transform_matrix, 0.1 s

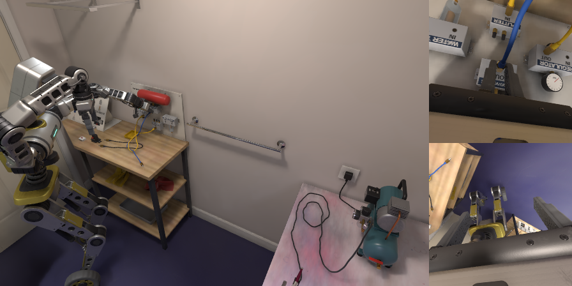R 342 -214 1258, 0 0 -100, 0 -100 0, 110. L 579 353 999, 48 49 -73, -70 71 0, 16. Base. Camera 580 -1217 1784, 22 79 -57, 96 -28 -1
right matrix: 1.000 -0.002 0.001 0.342 -0.002 -1.000 0.001 -0.214 0.001 -0.001 -1.000 1.258; gripper: 0.110
left matrix: -0.518 -0.705 0.484 0.579 -0.510 0.710 0.486 0.353 -0.686 0.005 -0.728 0.999; gripper: 0.016
base: 0.000 0.000 0.000

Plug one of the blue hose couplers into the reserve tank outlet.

left matrix: -0.511 -0.705 0.492 0.586 -0.507 0.709 0.490 0.360 -0.694 0.001 -0.720 1.000; gripper: 0.000
